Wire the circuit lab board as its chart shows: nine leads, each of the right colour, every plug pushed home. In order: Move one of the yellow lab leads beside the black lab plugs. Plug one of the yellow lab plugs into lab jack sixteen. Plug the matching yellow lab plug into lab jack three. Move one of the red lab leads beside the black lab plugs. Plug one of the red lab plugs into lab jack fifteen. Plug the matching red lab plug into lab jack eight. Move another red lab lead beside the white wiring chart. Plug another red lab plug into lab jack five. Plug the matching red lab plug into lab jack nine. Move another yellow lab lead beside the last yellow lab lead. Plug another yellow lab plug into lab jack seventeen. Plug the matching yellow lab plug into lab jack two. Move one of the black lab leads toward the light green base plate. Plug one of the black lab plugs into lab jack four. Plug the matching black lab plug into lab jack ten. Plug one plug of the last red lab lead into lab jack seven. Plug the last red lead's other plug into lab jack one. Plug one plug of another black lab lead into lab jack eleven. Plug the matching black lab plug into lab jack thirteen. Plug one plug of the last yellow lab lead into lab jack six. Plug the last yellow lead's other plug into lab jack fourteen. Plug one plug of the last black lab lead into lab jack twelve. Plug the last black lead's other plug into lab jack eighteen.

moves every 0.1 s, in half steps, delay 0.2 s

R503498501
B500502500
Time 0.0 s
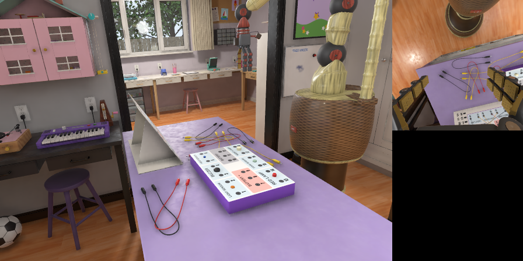C520 R556540583501600500512500401132e645419571

B499506500
R502496499 B497511500
B495518500
B494524500
B493529500
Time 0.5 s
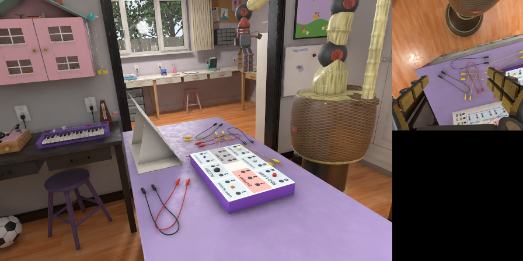C520 R557540581501600499512499401132e646419568

B492534500
B490540500
B489544500
B488548500
B487551500
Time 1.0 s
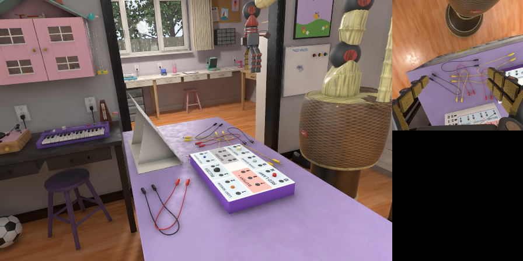C520 R564540563501600500512499401132e652419553

B487554500
B486557500
B486559500
B486559500
B485560500
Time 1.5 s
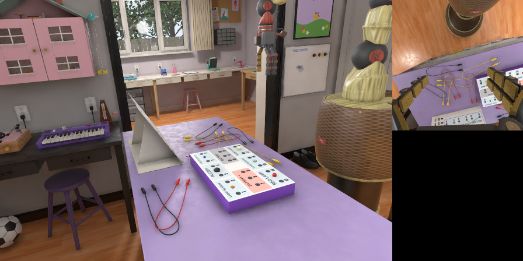C520 R574540535501600500512499401132e663419526

B485560500
B485559500
B486558500
B486556500
B487553500
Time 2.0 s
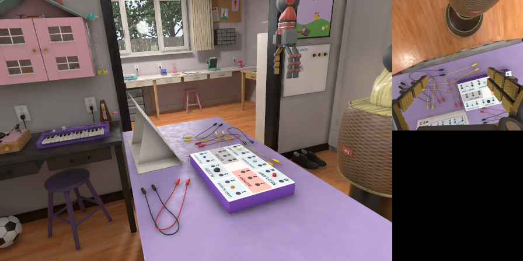C520 R586540504501600500512500401132e674419495

B488550500
B489547500
B489543500
B490538500
B492533500
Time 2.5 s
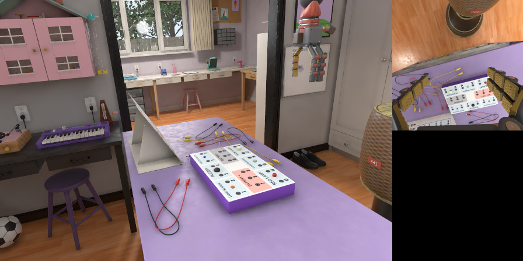C520 R596540478501600500512500401132e684419468

B494527500
B495522500
B496516500
B497510500
hold
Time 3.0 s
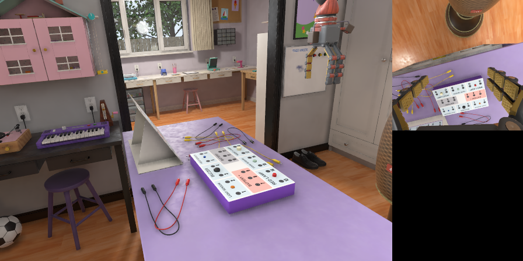C520 R601540463501600500512500401132e690419452

hold
hold
hold
hold
hold
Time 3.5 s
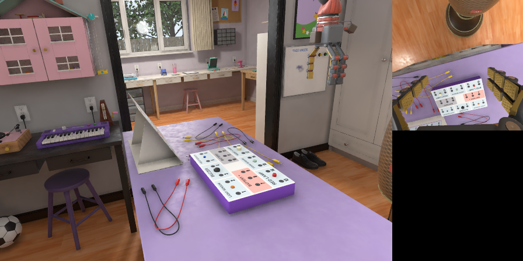C520 R602540462501600500512500401132e691419449

hold
hold
R489512518500518500460
R474526535500540500460
R459542553500558500460
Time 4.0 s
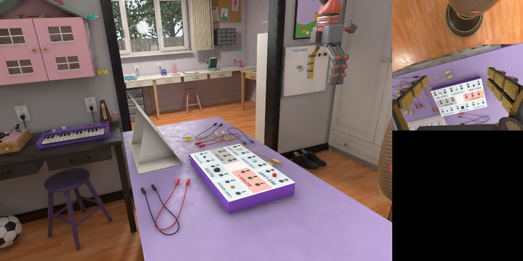C520 R602540462501600500511500401132e692419449

R452550564501570502500
R450554570501576502460
R452554569501578502460
R449552568501578502460
R449552568501576502460
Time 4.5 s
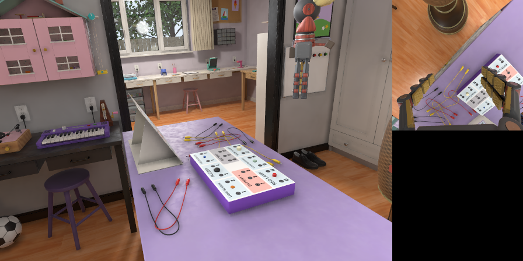C520 R589553477502600499452500412107e674424455

R449552568502576503460
R451554567502576503460
R450554565502576503460
R448554566501578502460
R448552566503578501460
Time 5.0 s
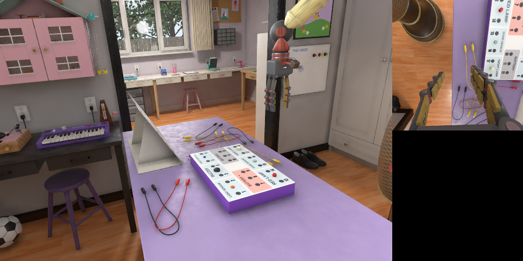C520 R575568496501600499406500466061e655434466

R448552566503578501467
R448552566502578503500
R450552565502578503500
R450552565502576503500
R449552564504576502500
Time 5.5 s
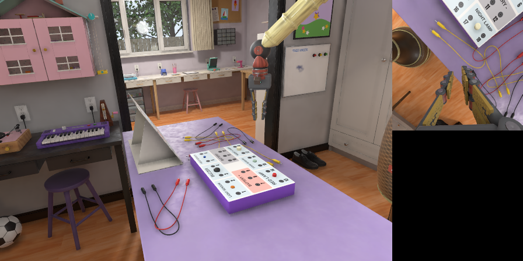C520 R560583514501600499407501537016e638450478

R450550561503574501500
R455546555501568502500
R472544539502546503500
R488536519502524503500
R497518502
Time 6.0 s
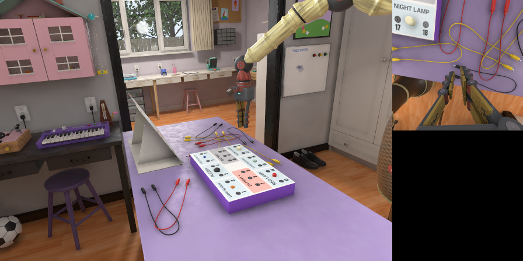C520 R548596529501600499446502584014e626469490

hold
hold
hold
hold
hold
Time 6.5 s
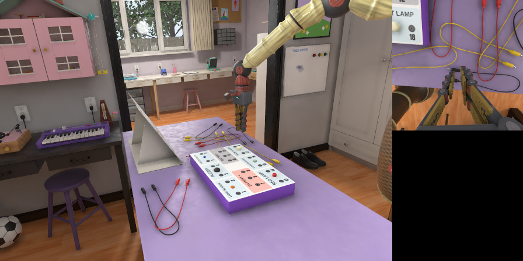C520 R546602531500600500455500589014e624474491

R503494498
R505492497
hold
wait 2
R487520489500518500500
R475546480500534500500
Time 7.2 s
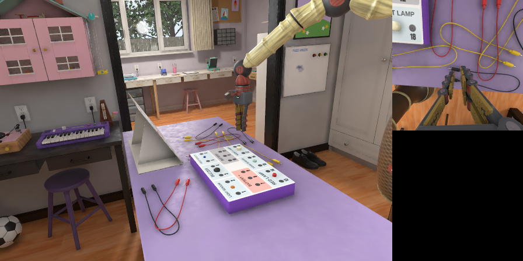C520 R546601531500600500455500589014e624473491

R473564476500538500500
R475562480501534502500
R486552487501522502500
R497536495
R503518498
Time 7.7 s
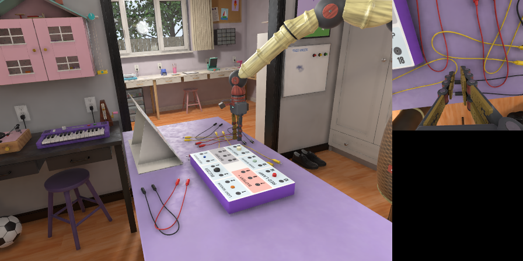C520 R540614527501600500479500598014e618484491

R503504498
hold
hold
R503502498500500500493
R503502498500500500493
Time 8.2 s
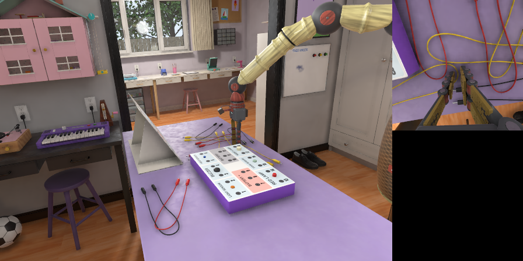C520 R539619527500600500482500598014e616488491

R503504498500500500493
hold
hold
R503504498500500500488
hold
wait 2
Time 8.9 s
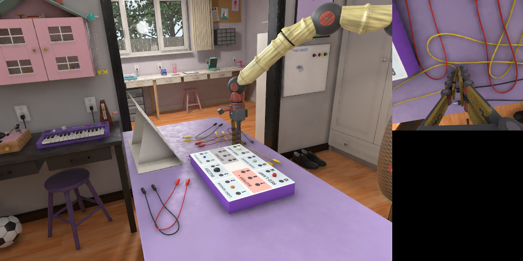C520 R539619527500600500483500598004e616488491

hold
hold
hold
hold
hold
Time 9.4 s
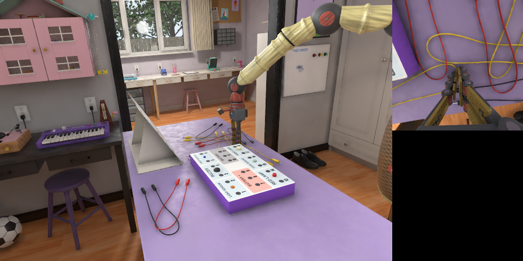C520 R539619527500600500483500598002e616488491

hold
hold
hold
hold
hold
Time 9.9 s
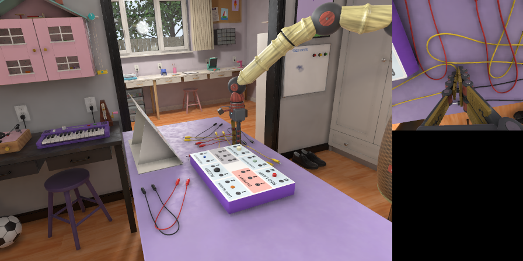C520 R539619527500600500483500598002e616488491

R505502497
hold
hold
R503500498
R503480498
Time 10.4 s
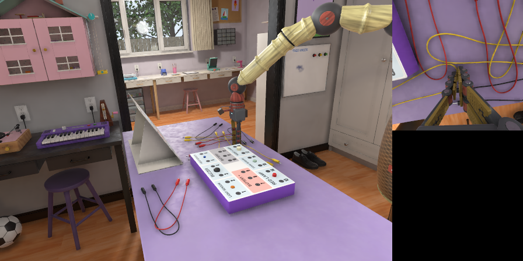C520 R539619527500600500483500598002e616488491

R502454496
R497424490
R492408482
R487402477
R486404476
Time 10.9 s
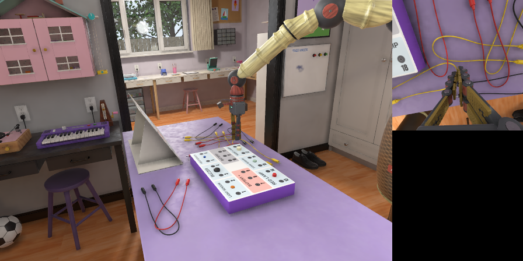C520 R538609526500600500483500598002e618482489

R486400480
R490398487
R496396493
R501396497
R503398498
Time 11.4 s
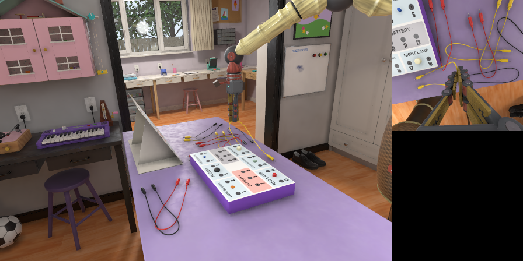C520 R535583521500600500482500598002e622469484

R503400498
R502402499
R502406499
R502410499
R502414499
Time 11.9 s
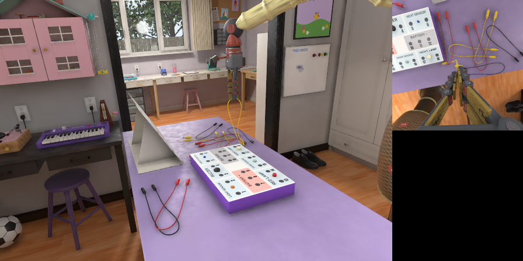C520 R535557521500600500482500598002e628459482

R503430498
R503450498
R503474498
hold
hold
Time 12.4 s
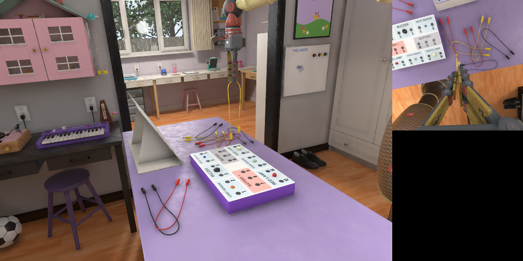C520 R535540521500600500482500598002e631454481

R502496496
hold
hold
hold
R505496497
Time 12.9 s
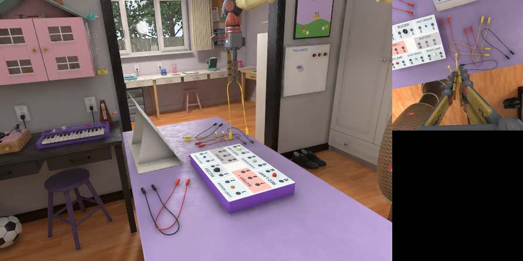C520 R535540521500600500482500598002e631454480

hold
hold
hold
hold
hold
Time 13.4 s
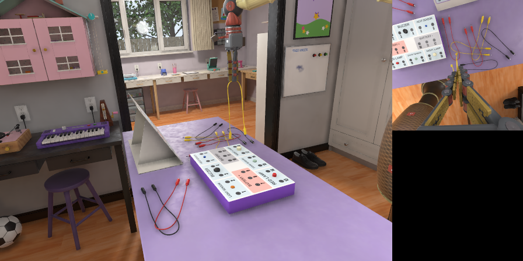C520 R535539521500600500482500598002e631454480

hold
hold
hold
hold
hold
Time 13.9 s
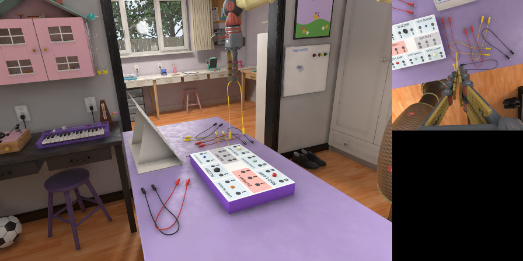C520 R535539521500600500482500598002e631454480

hold
hold
hold
hold
hold
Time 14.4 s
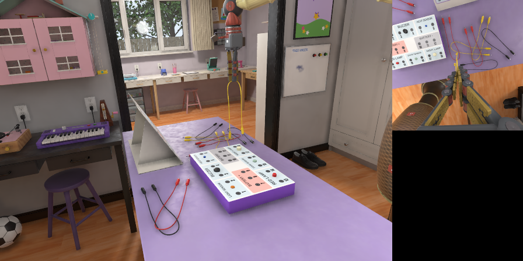C520 R535539521500600500482500598002e631454480

hold
hold
hold
hold
hold
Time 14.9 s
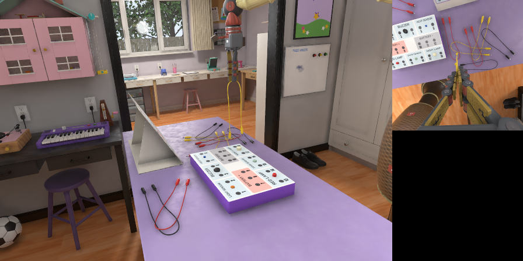C520 R535539521500600500482500598002e631454480

hold
hold
hold
hold
hold
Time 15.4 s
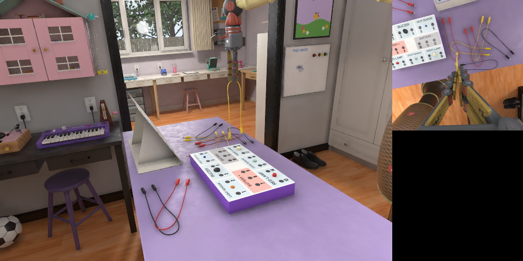C520 R535539521500600500482500598002e631454480

hold
hold
hold
hold
hold
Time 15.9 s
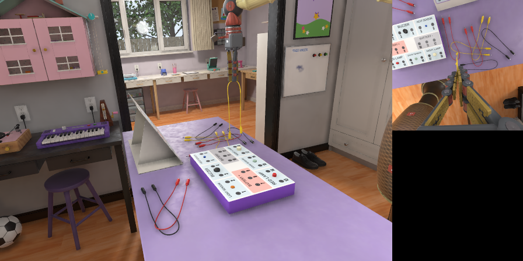C520 R535539521500600500482500598002e631454480

hold
R503482498
R503466498
R503450498
R506444494
R513442483501498502500
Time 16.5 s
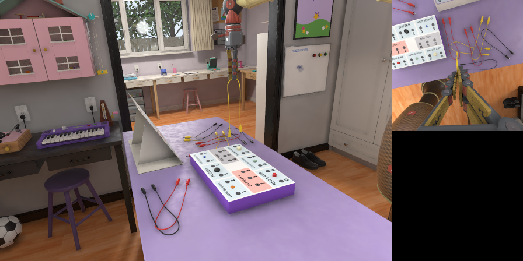C520 R535537521500600500482500598002e631453480

R522446469
R531448457500496500500
R536450450499496498500
R541452442499496498500
R546454435499494498500
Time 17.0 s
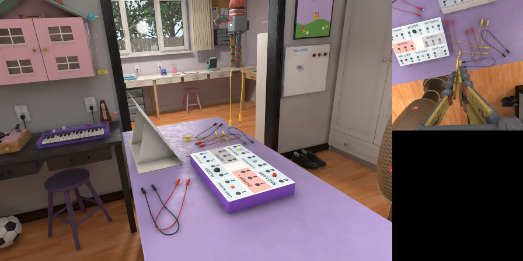C520 R539523515499600500481500598002e637446476

R553464424500494500500
R561474413500492500500
R564486406499492498500
R566492405499492498500
R564498406499492498500
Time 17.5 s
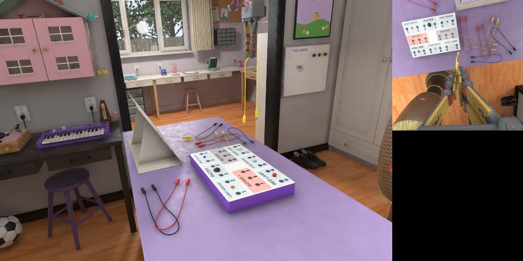C520 R551514497499600501475499597002e652432465

R561496410499492498500
R556496420499494498500
R549500433497496499500
R540520445497496499500
R533542453497496499500
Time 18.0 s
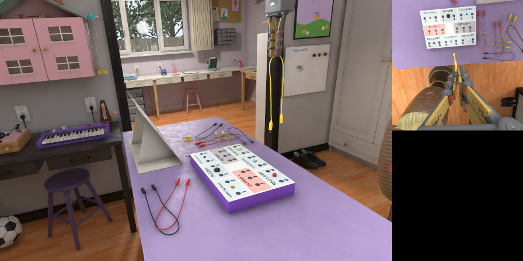C520 R568513473500600501469499595002e669423454

R527558459499496498500
R526562465500496500500
R518562478
R509562492
R503562501
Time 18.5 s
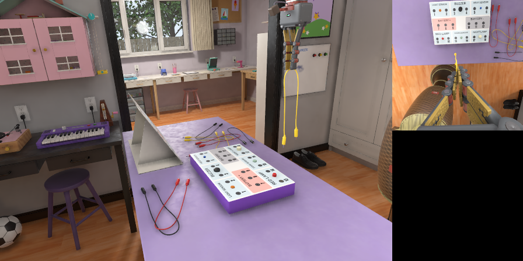C520 R576525461500600501465500594002e675422450

R500564504
R500564504
R502562508
R500556521
R496552534
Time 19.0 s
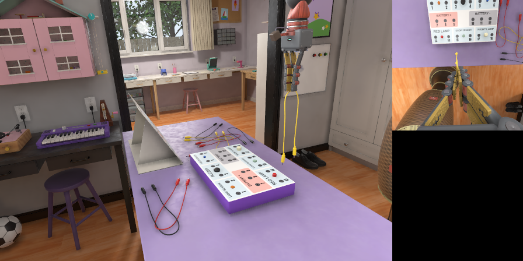C520 R577543460501600500465500594002e669425451

R492546551
R485542563
R476536576
R471530583
R469530587
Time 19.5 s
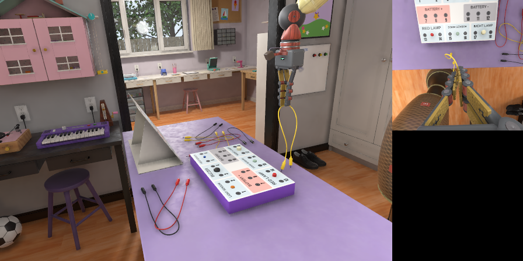C520 R575556468500600500465500594002e660430456

R470536589
R470548589
R471558586
R473568582
R474574579
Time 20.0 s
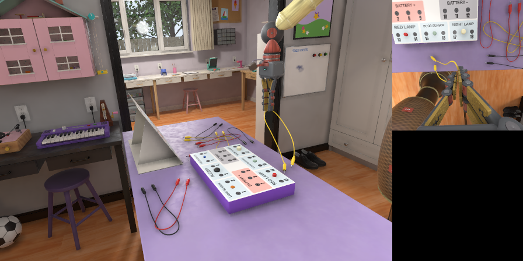C520 R567567491500600499465501594002e648440467

R477582568
R481590559
R484596553
R485596546
R487592537
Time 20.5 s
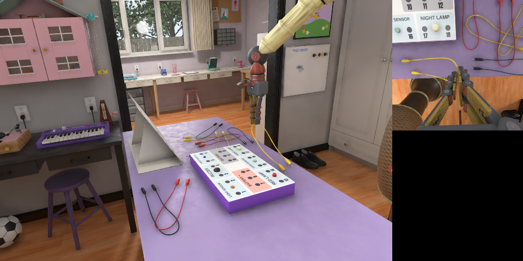C520 R559588512501600499465501594002e634456480

R490584531
R493566520
R497544511
R500520504
hold
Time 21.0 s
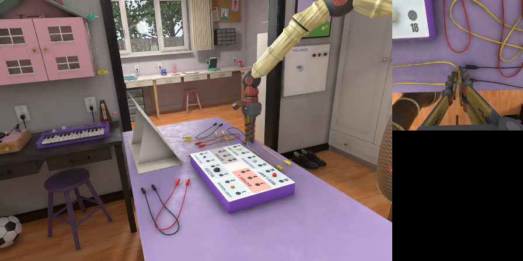C520 R555613523501600499465501594002e624475489

hold
hold
hold
hold
R499496498
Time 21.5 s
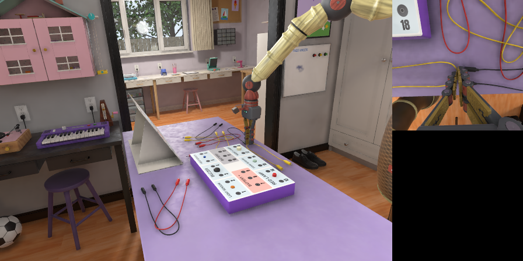C520 R554617524500600500465500594002e624477490

hold
hold
R502496499
hold
hold
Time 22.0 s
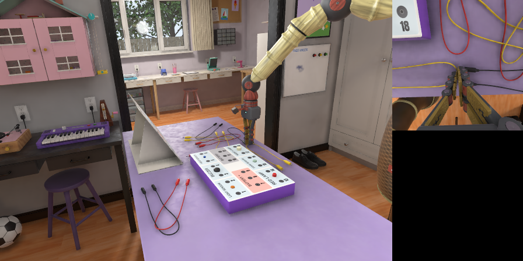C520 R554618524500600500465500594002e623477490

R502496499500500500518
R503496498
R504496495
R503496494
R504496491
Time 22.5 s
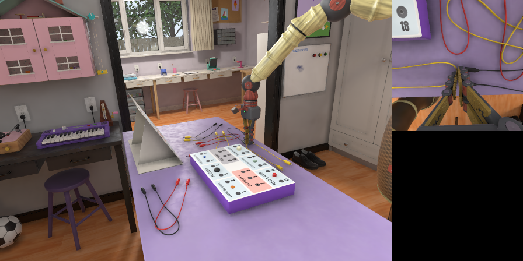C520 R554618524500600500465500594003e623477490

R507492489
R506470487
R507442484500498500506
R509418479500494500500
R514416469500484500500
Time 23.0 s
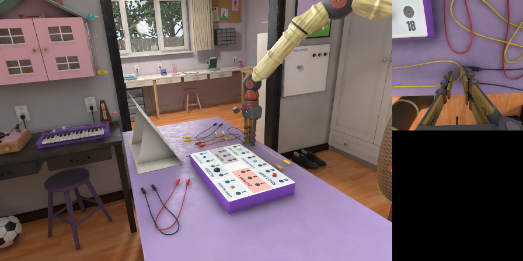C520 R555616522500600500465500594020e624474489

R516440452500460500500
R522472437501436497500
R525492431501426497500
R524492429499424498500
R527492430499422498500
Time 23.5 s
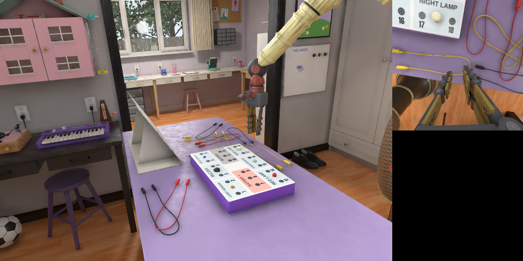C520 R558600514499600500446499584026e631461481

R528492431500422500500
R528492431500424500500
R527492430499424498500
R526494432499426498500
R523494439500432500500
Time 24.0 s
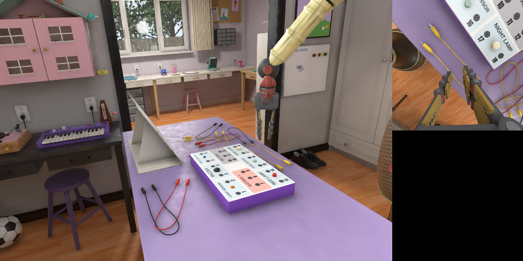C520 R565599494499600501402499521026e635454471

R517494453500448500500
R512494468499466498500
R505496485499484498500
R504498495
hold
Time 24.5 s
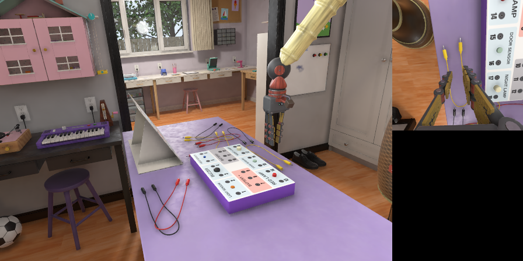C520 R570598480500600501406500467026e638450464

R503496501498500501500
hold
hold
R504516482500502500500
R504538463
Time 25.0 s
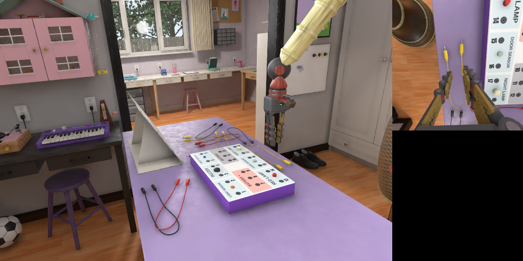C520 R570598479500600500406500465026e638450464

R504554450500504500500
R503558448
R506556458500502500500
R504550475
R501540490499502503500
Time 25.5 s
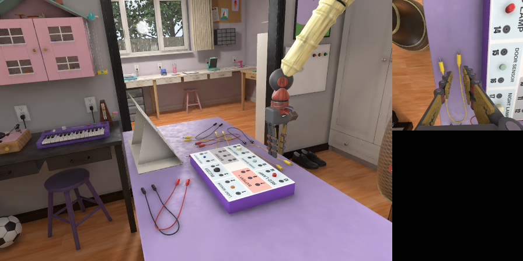C520 R571609470500600500406500467026e632456460

R503530498
R503514501
R503502501500500500500
R503504501500500500484
hold
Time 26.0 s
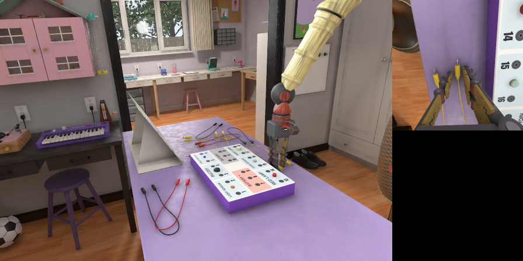C520 R571619467500600500405500468026e628462459

hold
hold
hold
hold
hold
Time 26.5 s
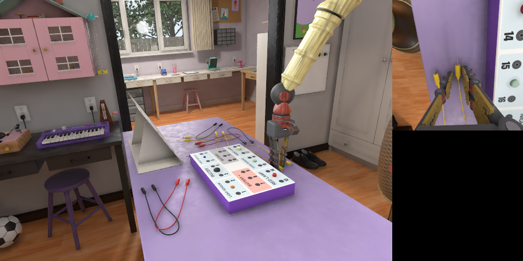C520 R571619467501600500405500468020e628462459

hold
hold
R500502500
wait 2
R500472500
R500442500501504502500
R499422505501522502500
R499426510500542500500
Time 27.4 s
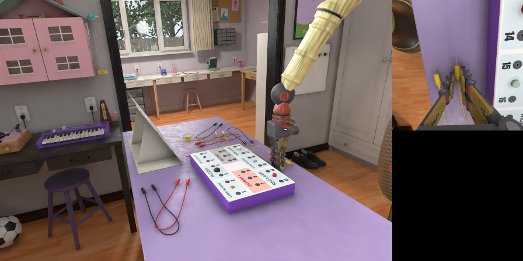C520 R571618467501600500405500468011e628461459

R494450517499562498500
R490480519499574498500
R489496520500578500500
R490496519500578500500
R493492520500578500500
